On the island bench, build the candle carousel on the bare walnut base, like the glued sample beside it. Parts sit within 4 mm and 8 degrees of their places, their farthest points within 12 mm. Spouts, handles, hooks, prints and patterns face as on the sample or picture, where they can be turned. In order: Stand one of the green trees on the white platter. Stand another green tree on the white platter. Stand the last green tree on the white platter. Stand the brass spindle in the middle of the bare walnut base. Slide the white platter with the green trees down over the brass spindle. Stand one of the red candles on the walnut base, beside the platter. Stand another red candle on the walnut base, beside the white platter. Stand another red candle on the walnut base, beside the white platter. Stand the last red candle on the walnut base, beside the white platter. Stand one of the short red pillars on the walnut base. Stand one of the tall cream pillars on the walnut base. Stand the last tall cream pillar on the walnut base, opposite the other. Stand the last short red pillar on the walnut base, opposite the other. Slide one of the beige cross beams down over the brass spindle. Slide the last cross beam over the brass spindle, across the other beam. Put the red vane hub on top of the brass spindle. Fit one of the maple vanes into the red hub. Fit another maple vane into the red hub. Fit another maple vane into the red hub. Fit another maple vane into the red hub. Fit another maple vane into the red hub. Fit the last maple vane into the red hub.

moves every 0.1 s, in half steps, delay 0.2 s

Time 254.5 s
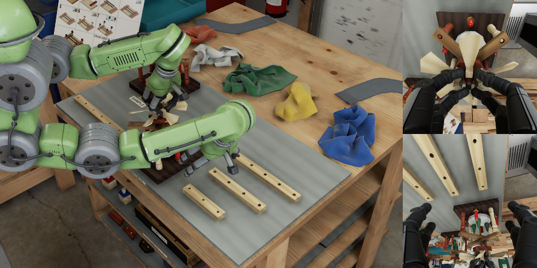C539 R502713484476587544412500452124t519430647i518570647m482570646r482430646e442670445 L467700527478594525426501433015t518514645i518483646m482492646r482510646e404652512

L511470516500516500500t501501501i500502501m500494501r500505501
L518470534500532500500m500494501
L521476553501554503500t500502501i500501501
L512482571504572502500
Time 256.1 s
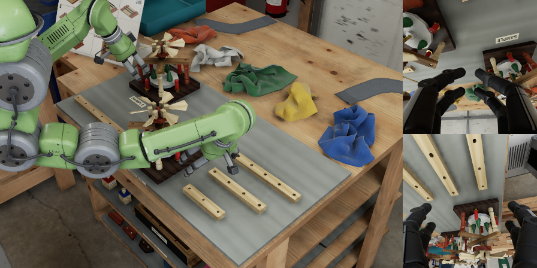C539 R502713484476587544412500452124t519430647i518570647m482570646r482430646e442670445 L447699570541590516463501593014t518515646i518485647m482485647r482515646e361667521

L442546514501594494500
L455544508498590495500
L466542507498582495500e526522551
L478538506500566496500e524502541
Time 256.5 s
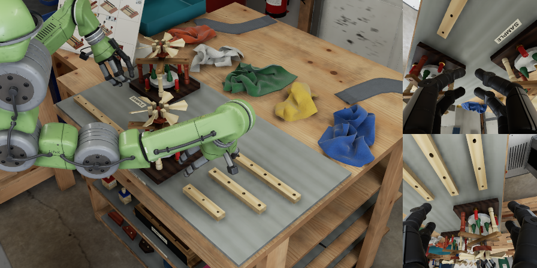C539 R502713484476587544412500452124t519430647i518570647m482570646r482430646e442670445 L433709574545588483535501594014t518515646i518485647m482485647r482515646e357671526

L487532501501546498500e518496528
L493522497500526500500
L495512496500510500500
L496502498
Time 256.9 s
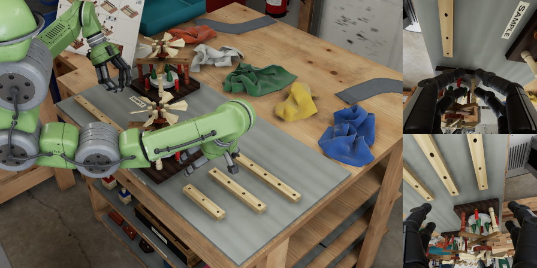C539 R502713484476587544412500452124t519430647i518570647m482570646r482430646e442670445 L430716574538586468564500577014t518515646i518485647m482485647r482515646e360672532

hold
hold
hold
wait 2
L501500498
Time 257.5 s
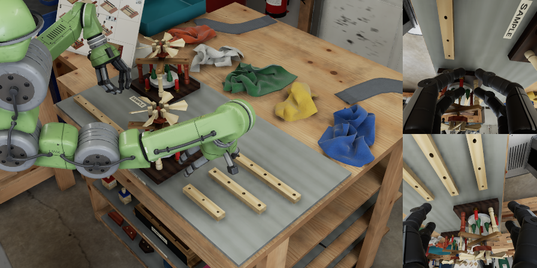C539 R502713484476587544412500452124t519430647i518570647m482570646r482430646e442670445 L430716574538587467566500575014t518515646i518485647m482485647r482515646e361672533

hold
L498498499
hold
Lt500503500i500497500m500497500r500503500
Lt500509500i500491500m500491500r500509500
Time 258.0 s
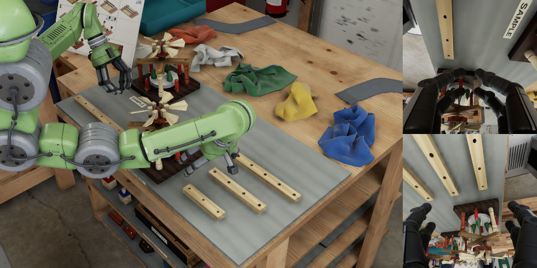C539 R502713484476587544412500452124t519430647i518570647m482570646r482430646e442670445 L430716574538587467566500575014t518515646i518485647m482485647r482515646e361672533

Lt500514500i500486500m500486500r500514500
Lt500517500i500482500m500483500r500517500
Lt500518500i500481500m500481500r500519500
Lt500518500i500481500m500481500r500519500
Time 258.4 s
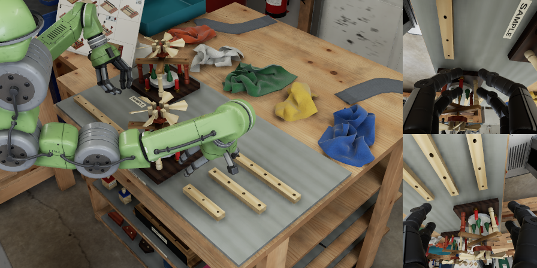C539 R502713484476587544412500452124t519430647i518570647m482570646r482430646e442670445 L430716574538587467566500575029t518523646i518478647m482478647r482522646e361672533

Lt500518500i500481500m500480500r500520500
Lt500518500i500481500m500481500r500519500
Lt500516500i500481500m500481500r500519500
Lt501518500i500481499m500481500r500519500
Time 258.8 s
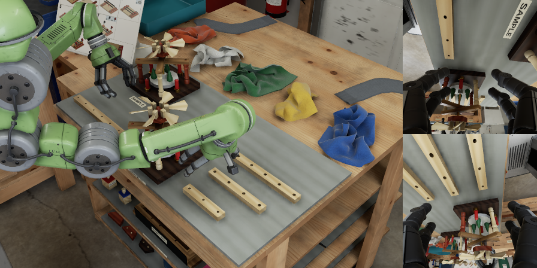C539 R502713484476587544412500452124t519430647i518570647m482570646r482430646e442670445 L430716574538587467566500575073t518545647i518456647m482456647r482544647e361672533

Lt501514500i500485499m500485499r500515499
hold
Lt500504500r500504500
hold
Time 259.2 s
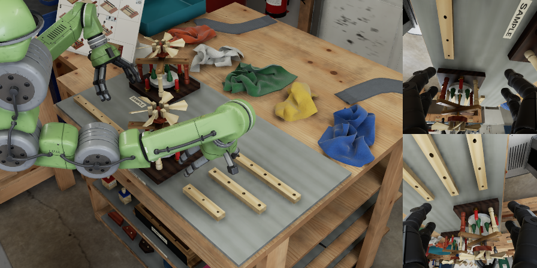C539 R502713484476587544412500452124t519430647i518570647m482570646r482430646e442670445 L430716574538587467566500575120t519568647i518432647m482432647r482568647e361672533

Lm500499500
hold
hold
hold
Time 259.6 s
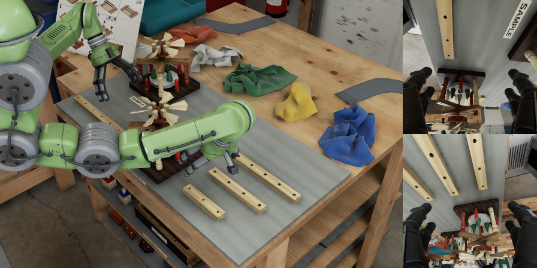C539 R502713484476587544412500452124t519430647i518570647m482570646r482430646e442670445 L430716574538587467566500575125t519571647i518430647m482430646r482571647e361672533

hold
hold
hold
hold
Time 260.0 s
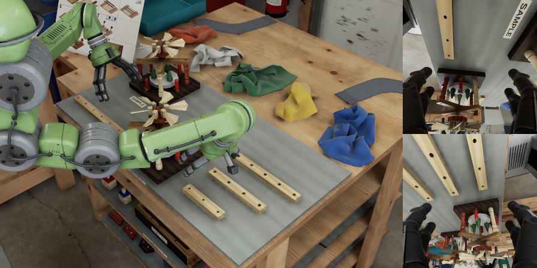C539 R502713484476587544412500452124t519430647i518570647m482570646r482430646e442670445 L430716574538587467566500575125t519571647i518430647m482429646r482571647e361672533

hold
hold
hold
hold
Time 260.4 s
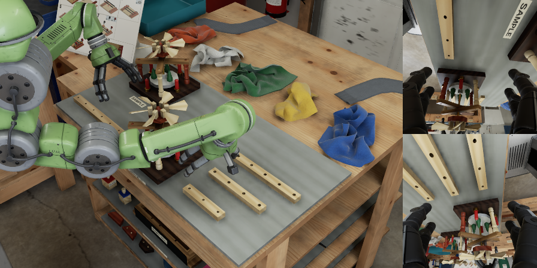C539 R502713484476587544412500452124t519430647i518570647m482570646r482430646e442670445 L430716574538587467566500575125t519571647i518430647m482429646r482571647e361672533

done
